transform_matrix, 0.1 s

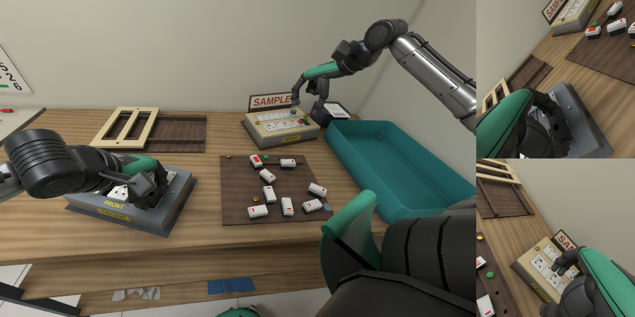R 417 -516 191, -1 0 -100, 100 -1 -1, 55, tips 15 12 125, 24 82 125, 7 82 125, -10 40 66, -21 39 60. L 431 -58 72, -2 -1 -100, -67 75 0, 41, tips 15 -19 124, 23 -75 125, 6 -75 125, -10 -43 56, -22 -42 51. Base. Head -35 37. Camera 132 -51 435, 56 -46 -68, -57 -82 8
right matrix: 0.007 1.000 -0.006 0.417 1.000 -0.007 0.003 -0.516 0.002 -0.006 -1.000 0.191; gripper: 0.055; thumb: 0.015 0.012 0.125; index: 0.024 0.082 0.125; middle: 0.007 0.082 0.125; ring: -0.010 0.040 0.066; little: -0.021 0.039 0.060
left matrix: -0.745 -0.667 -0.016 0.431 -0.667 0.745 -0.010 -0.058 0.019 0.003 -1.000 0.072; gripper: 0.041; thumb: 0.015 -0.019 0.124; index: 0.023 -0.075 0.125; middle: 0.006 -0.075 0.125; ring: -0.010 -0.043 0.056; little: -0.022 -0.042 0.051
base: 0.000 0.000 0.000
head: -0.617 0.641

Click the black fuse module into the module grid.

right matrix: 0.007 1.000 -0.006 0.416 1.000 -0.007 0.003 -0.516 0.003 -0.006 -1.000 0.191; middle: 0.007 0.082 0.126
left matrix: -0.745 -0.667 -0.016 0.431 -0.667 0.745 -0.010 -0.058 0.019 0.003 -1.000 0.060; gripper: 0.026; thumb: 0.016 -0.031 0.122; index: 0.023 -0.069 0.124; middle: 0.006 -0.070 0.123; ring: -0.010 -0.042 0.056; little: -0.022 -0.041 0.052
